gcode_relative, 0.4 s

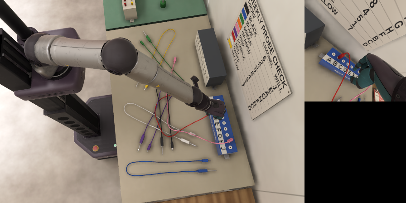R 687 -236 151, 0 -16 -99, 100 -6 1, 9, tips 15 30 124, 15 64 125, 6 44 74, -10 40 66, -21 39 59. Base. Camera 422 -490 1168, 0 33 -94, 99 -14 -5

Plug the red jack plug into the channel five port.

G91 G1 X-24.5 Y42.9 Z0.3 A17.2 B-2.6 C-22.6 S9.0
